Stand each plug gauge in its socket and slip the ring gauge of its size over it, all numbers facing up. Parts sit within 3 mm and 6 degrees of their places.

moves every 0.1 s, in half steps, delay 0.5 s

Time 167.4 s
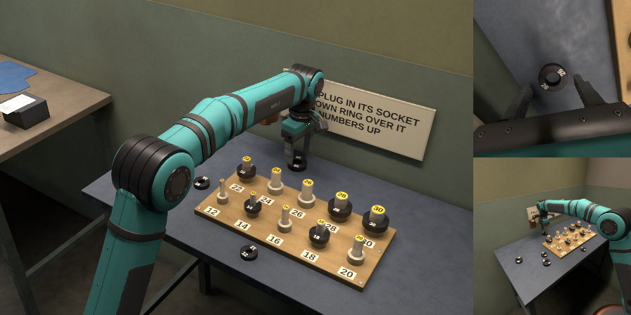C536 R538710534501600500431501428073

R498520499500500500495
hold
R498502499500500500497
hold
R498498499500500500495
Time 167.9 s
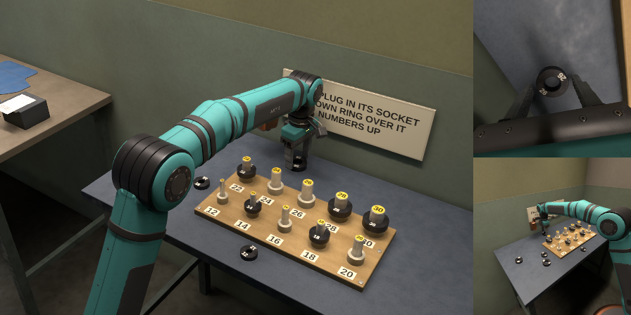C536 R538716534501600500431500428068

hold
R498496499500500500495
hold
hold
hold
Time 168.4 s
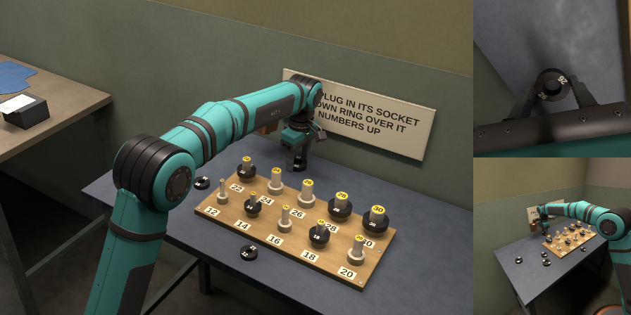C536 R538718534501600500431500428055

R498496499500500500495
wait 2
R498482493500502500500
R498466486
R499442469502506501500
R499426449502512501500
R500416422500518500500
R501412402500522500500
R501414389500522500500
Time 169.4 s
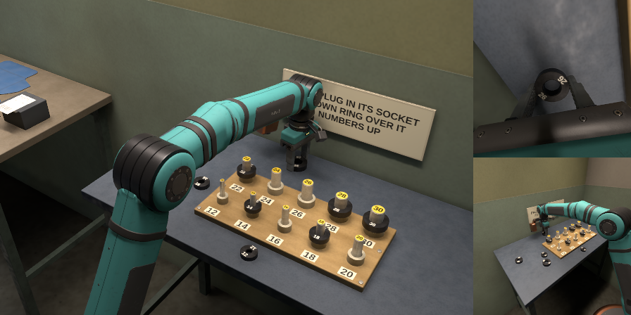C536 R538716533500600500430500428054

R500416383500524500500
R502428377498526499500
R501442376498526499500
R501466382498524499500
R500488396500522500500
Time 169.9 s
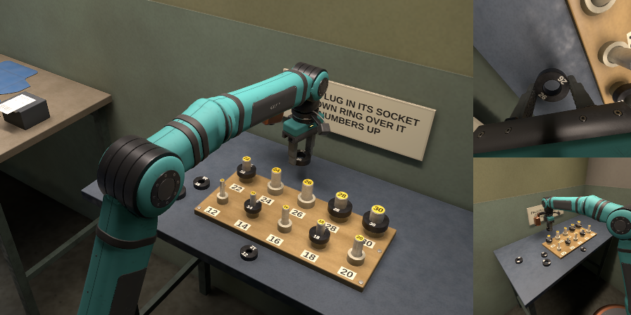C536 R538701518500600500423500437054

R499508423500516500500
R499516449500512500500
R498512473
hold
hold
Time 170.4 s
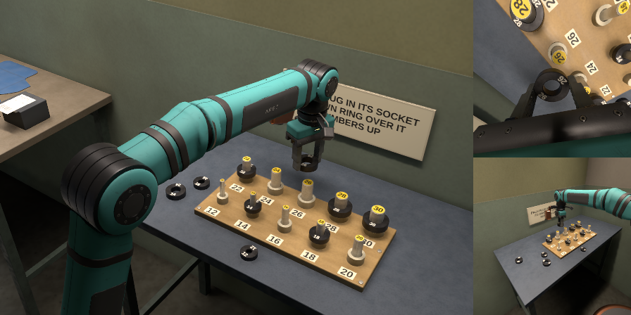C536 R539691494500600500413500451054

hold
R497500500
R498504499
R498510499
R498516499
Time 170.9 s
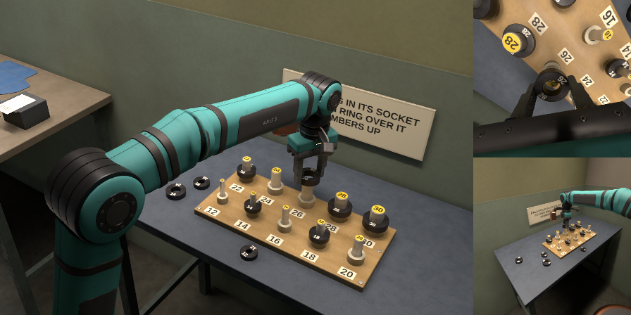C536 R539694487500600500410500456054

R498522499
R497528500
R498536499
R498542499
R498544499
R498540499
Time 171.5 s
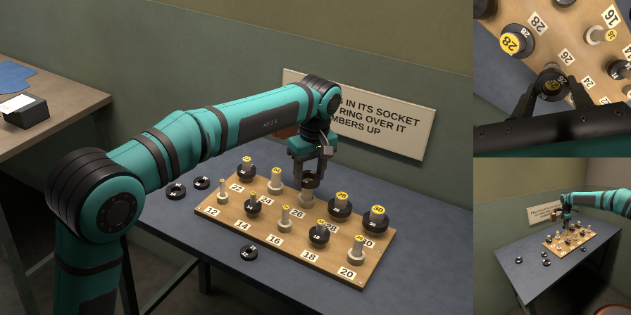C536 R539697487500600500410500456054

R498532499
R498522499
hold
hold
hold
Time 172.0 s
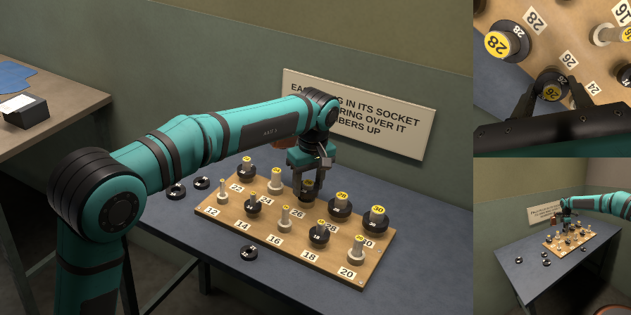C536 R539705487500600500410500456054

R498504499500500500514
hold
hold
hold
hold
hold
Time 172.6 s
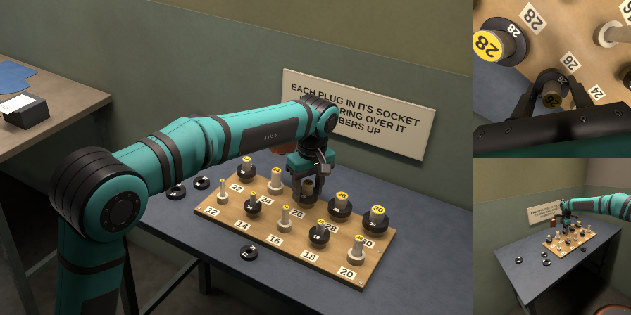C536 R539708487500600500410500456061

hold
hold
R496496499
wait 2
R497482500
R497464500
R489438501500502500500
R478420503500504500500
R452418506500510500500
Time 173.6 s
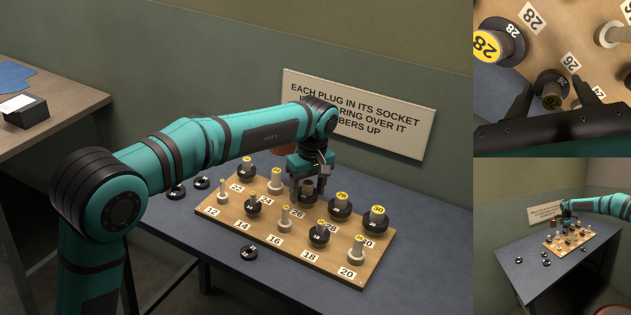C536 R539708487500600500410500456068

R427426512500516500503
R398446517500524500500
R378468519500530500500
R364486521500532500500
R358492523500534500500
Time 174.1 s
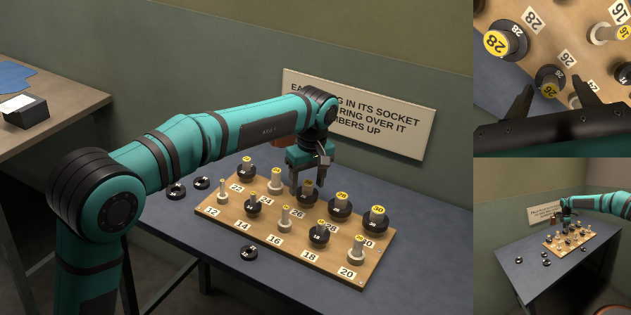C536 R537699487500600500410500457068

R356496522500534500500
R355498523500534500500
R356498522502534501500
R358500523502534501500
R360506523502532501500
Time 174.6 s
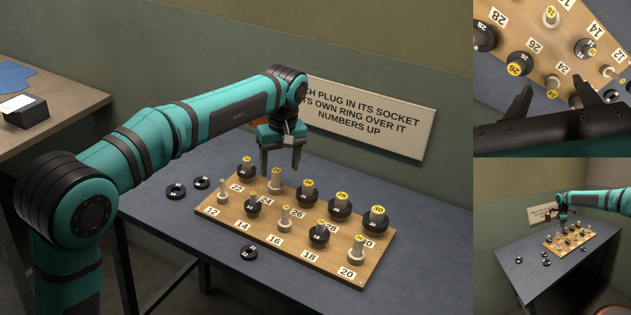C536 R515691491500600500403500474071

R366518522502532501500
R373538520502530501500
R384558518502528501500
R398576517502524501500
R415580515500520500500
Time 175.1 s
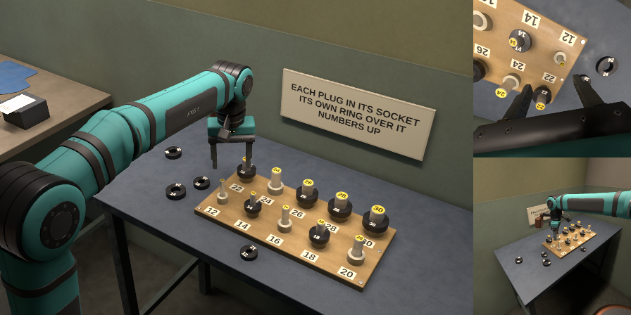C536 R486691496501600500400501499071

R437572509500514500500
R458556505500510503500
R477532500
R491514498502502501500
hold
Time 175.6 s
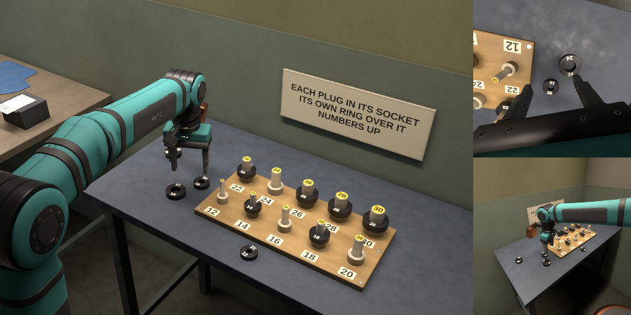C536 R461701501501600500402501519071

hold
hold
hold
hold
R501498498
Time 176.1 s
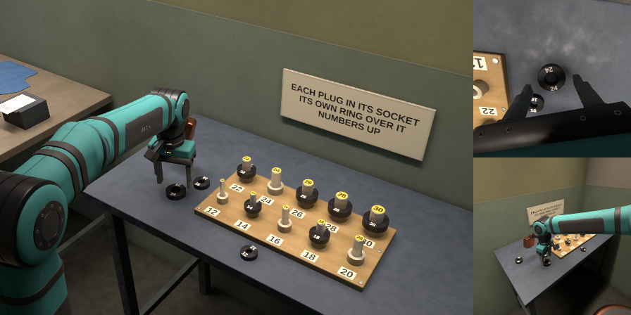C536 R454710502500600500403500525071

hold
R502498497
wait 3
R498508499
R500520497
R500532497
R500536497500500500495
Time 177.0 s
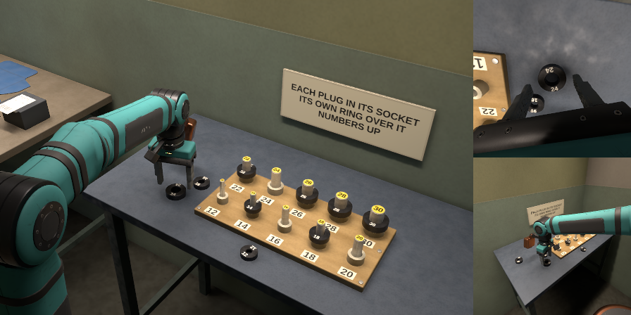C536 R454711502500600500403500524071

R498530499
R498520499500500500495
hold
R501500498500500500497
R501498498
R501498498500500500495
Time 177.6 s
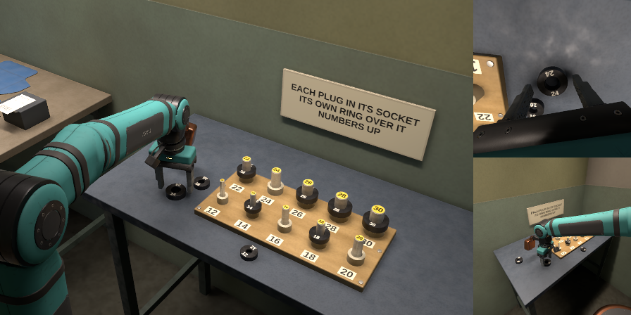C536 R454716502500600500403500524066

hold
R500498497500500500495
hold
hold
hold
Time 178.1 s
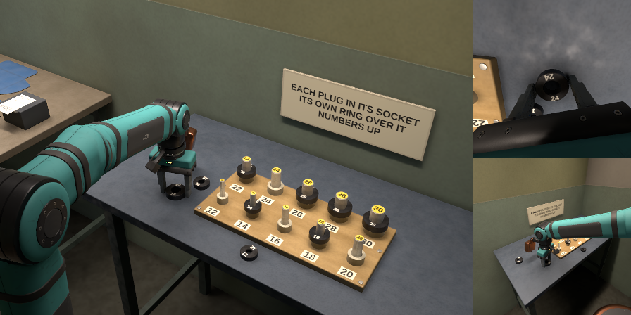C536 R454718502500600500403500524053

R498498499500500500495
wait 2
R501498498
R501496498
R504482498
R510466497500502500500
R524440496500504500500
R541424496500506500500
R564408496500510500500
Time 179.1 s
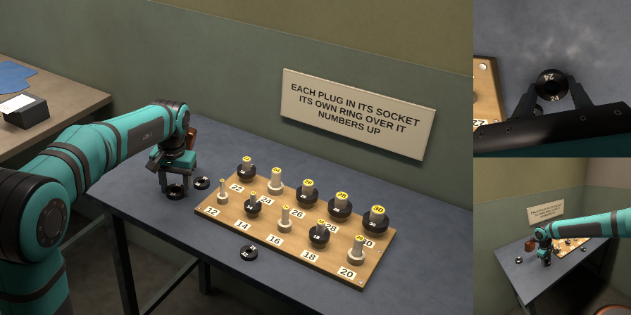C536 R454718502500600500403500524052

R581402497500512500500
R595404496500514500500
R603414494500514500500
R613434495500516500500
R622452494501518498500
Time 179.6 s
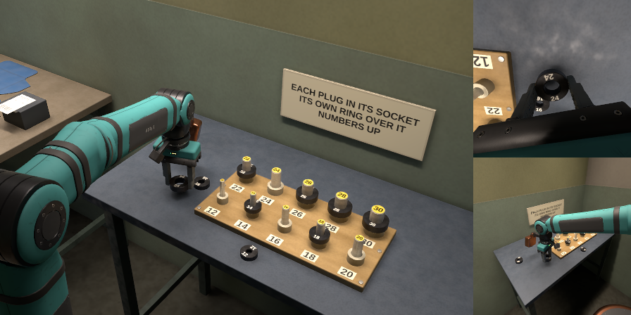C536 R460707502500600500404500527052

R629472494501520498500
R635486494500520497500
R637494493498520499500
R636498495498520499500
R623504495500518500500
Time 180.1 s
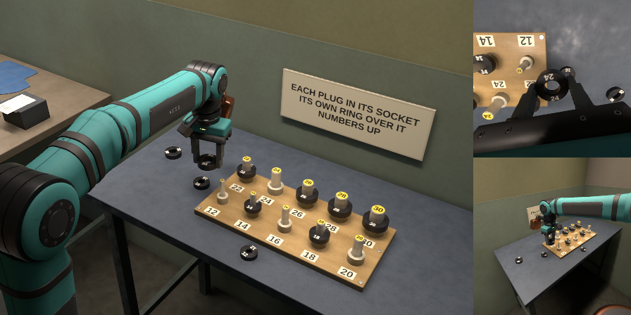C536 R481691501499600500407499538052

R606510494501516498500
R576518496501512498500
R548520497
R522514497
hold
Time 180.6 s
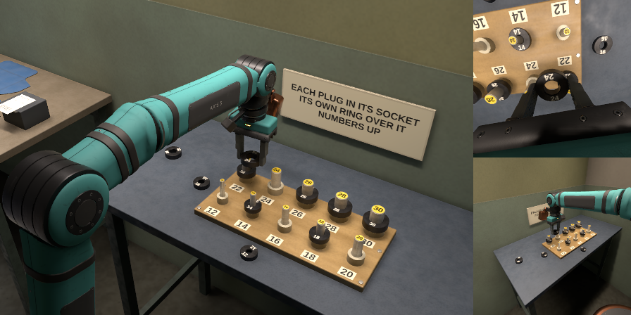C536 R507690500499600500413500549052

hold
hold
hold
hold
R497496500
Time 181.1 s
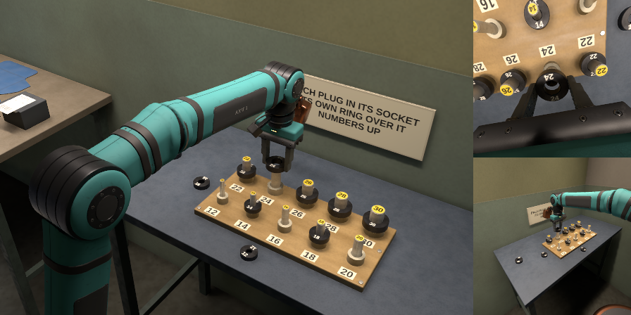C536 R520693500500600500417500555052

hold
R497496500
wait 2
R497502500
R497506500
R498512499
R498516499
R497522498
R497528498
R498536499
R498542499
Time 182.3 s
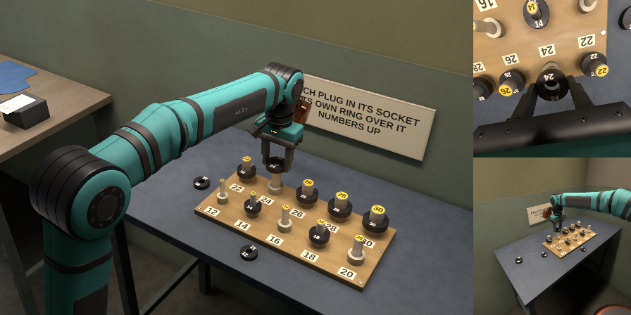C536 R520694500500600500417500555052

R498544499
R498540499
R498532499
R498522499
R498510499500502500500
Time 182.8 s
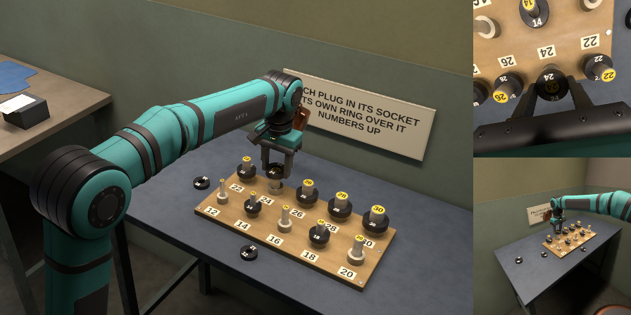C536 R520700500500600500417500555052

hold
hold
R498504499500500500500
hold
hold
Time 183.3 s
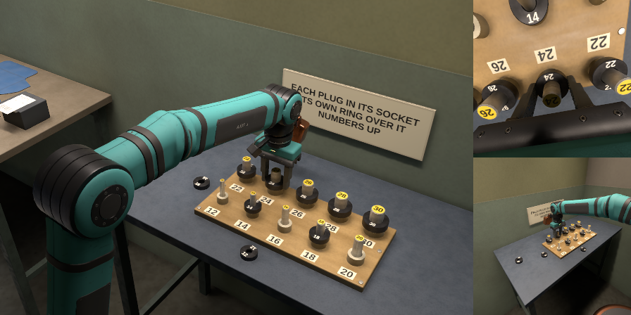C536 R520708500500600500417500555052

R498504499500500500514
hold
hold
hold
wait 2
R498480499
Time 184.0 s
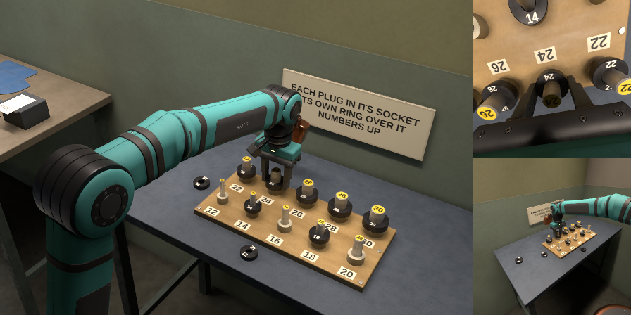C536 R520708500500600500417500556066

R496462499
R490436500
R480420502
R458418508
R432426515500500500495
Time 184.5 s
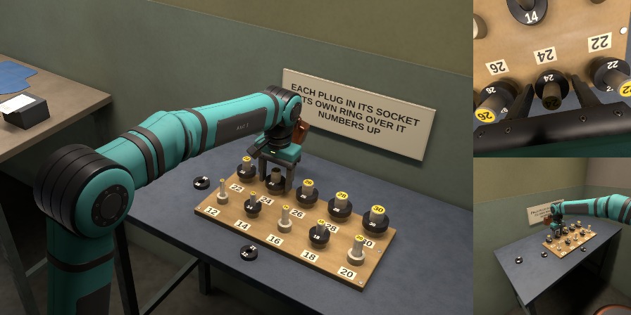C536 R520708500500600500417500556066

R402450522500502500500
R381470526500502500495
R368496529500502500500
R367516531500502500500
R371542529
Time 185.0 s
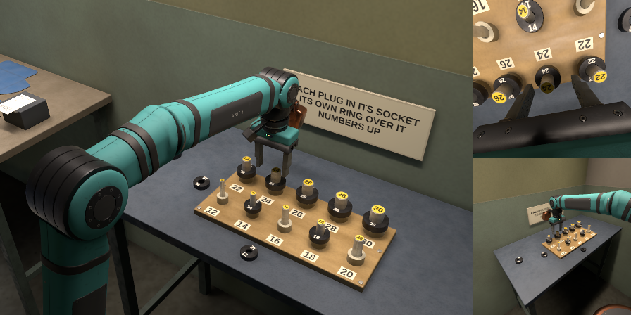C536 R514694501500600500417500556061

R381562526502502501500
R394578521
R411582519500502503500
R435572512
R455556508
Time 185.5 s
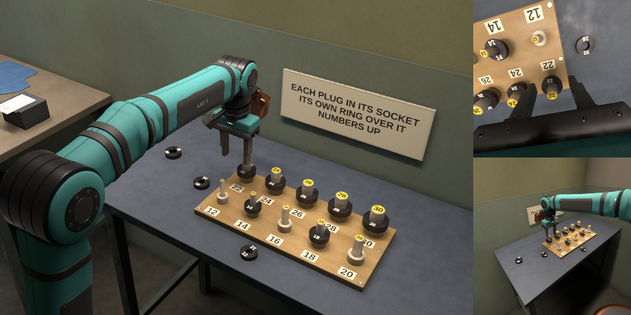C536 R489693507501600500418501557056

R478532503
R490514500
hold
hold
hold
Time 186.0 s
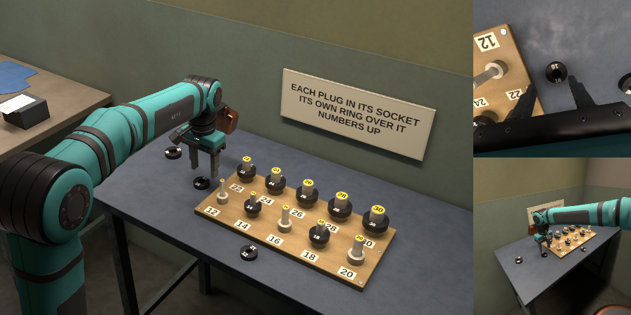C536 R472709511500600500418500558056

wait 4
R501508498
R503518500
R503528500
R501532498
R500526497
R500518497
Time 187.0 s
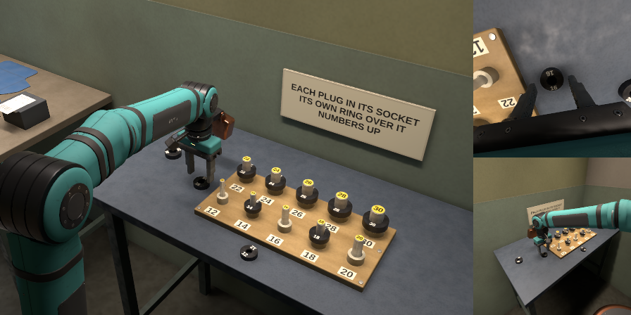C536 R470711512500600500418500558056

hold
hold
hold
R498498499501500498495
hold
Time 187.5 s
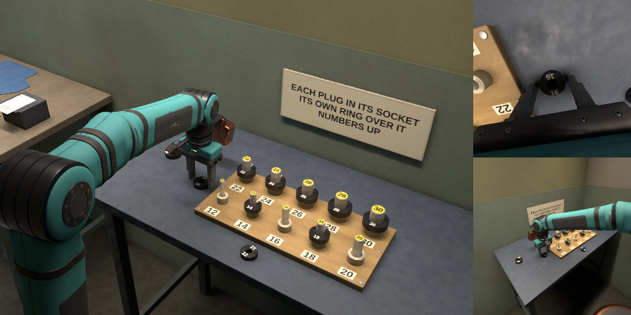C536 R471717512500600500418500558056

hold
hold
R501498498500500500495
hold
R501498498500500500495
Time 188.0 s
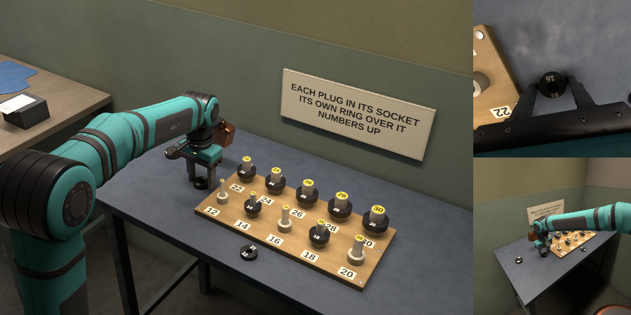C536 R471718512500600500418500558051

hold
R500498497500500500495
hold
hold
hold
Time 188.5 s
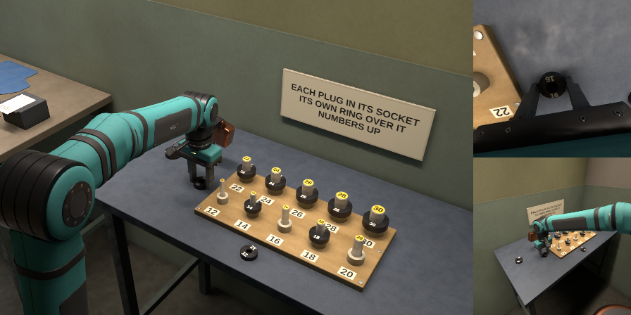C536 R471718512500600500418500558044

R501484498
R504466495
R513438487
R521418476
R534400466
R544394456
R558400446
R566414438
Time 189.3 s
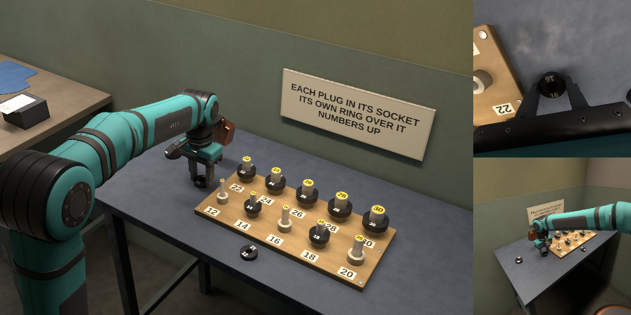C536 R471714511500600500418500558044

R577438428500498500500
R584460421
R592480415
R597490411498498499500
R599494410
